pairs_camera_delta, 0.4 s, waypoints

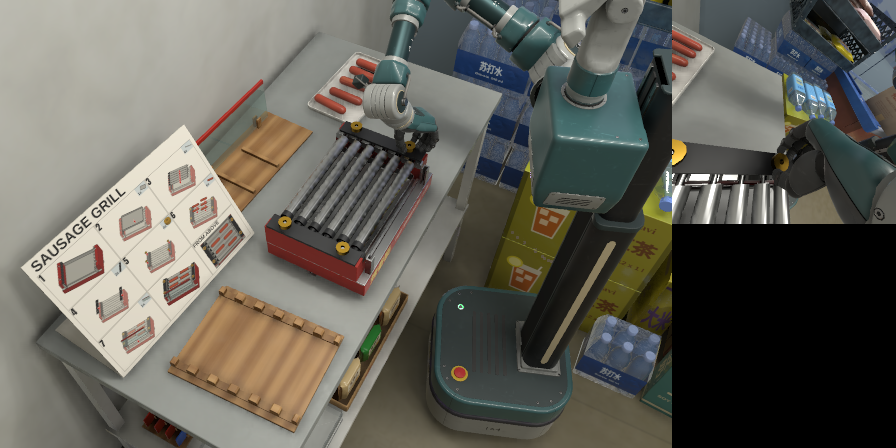R 167 -181 1489, -2 61 79, 80 -47 38, 20, tips 14 30 124, 22 66 125, 4 64 124, -12 62 121, -27 64 110. Base. Camera 1196, 1 -61 -79

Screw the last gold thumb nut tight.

position x=+1 y=-2 z=+1 rotation rx=-0.9 ry=+34.3 rz=+44.0 grip=-15 thumb thumb_x=+3 thumb_y=+17 thumb_z=-5 index index_x=-1 index_y=-9 index_z=-2 middle middle_x=+0 middle_y=-3 middle_z=-1 ring ring_x=+0 ring_y=+0 ring_z=+0 little little_x=+0 little_y=+0 little_z=+0 | base forward=+0 left=+0 turn_left=+0.0
